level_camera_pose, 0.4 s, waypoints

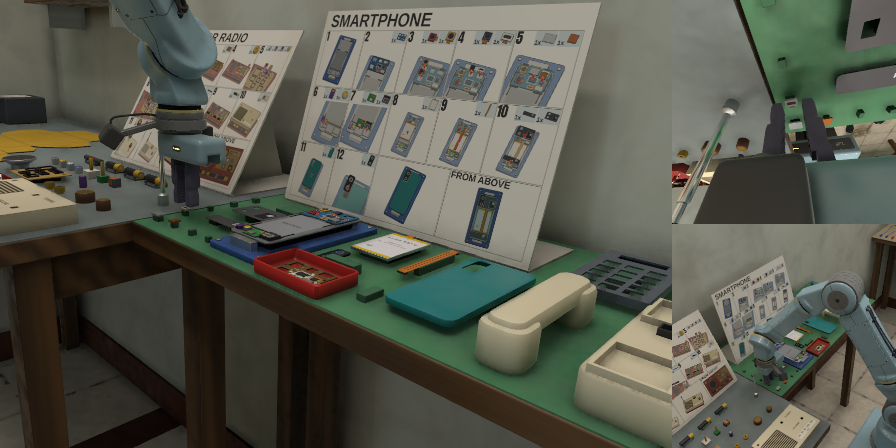R -208 192 783, 0 100 0, 72 0 -69, 19. Camera 222, 1 28 96, 100 -4 0
R448548446500600500572500431019

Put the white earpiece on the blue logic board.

R448550446500600500572500430019
